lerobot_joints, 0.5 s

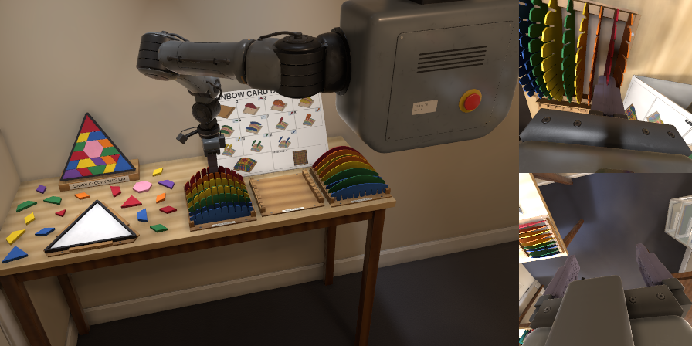R joints -26 136 17 101 -65 36 127, 465 -437 411, 0 0 -100, 0 -100 0, 94. L joints 90 54 -124 89 -56 1 35, 472 395 90, 0 0 -100, 100 -2 0, 1. Torso joints 654. Base. Camera -777 506 840, 83 -18 -53, -23 -97 -4
{"right_j1.pos": -25.6, "right_j2.pos": 135.6, "right_j3.pos": 17.3, "right_j4.pos": 100.8, "right_j5.pos": -64.9, "right_j6.pos": 36.2, "right_j7.pos": 126.7, "right_grip.pos": 100, "left_j1.pos": 90.3, "left_j2.pos": 53.9, "left_j3.pos": -123.8, "left_j4.pos": 89.2, "left_j5.pos": -56.4, "left_j6.pos": 0.7, "left_j7.pos": 34.5, "left_grip.pos": 1, "t1.pos": 653.5, "forward.pos": 0.0, "left.pos": 0.0, "turn_left.pos": 0.0}

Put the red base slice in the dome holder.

{"right_j1.pos": -25.4, "right_j2.pos": 135.8, "right_j3.pos": 17.3, "right_j4.pos": 100.7, "right_j5.pos": -65.1, "right_j6.pos": 36.4, "right_j7.pos": 126.6, "right_grip.pos": 100, "left_j1.pos": 102.0, "left_j2.pos": 56.4, "left_j3.pos": -120.7, "left_j4.pos": 104.3, "left_j5.pos": -68.2, "left_j6.pos": 1.4, "left_j7.pos": 45.4, "left_grip.pos": 0, "t1.pos": 651.6, "forward.pos": -0.1, "left.pos": 0.2, "turn_left.pos": 0.0}
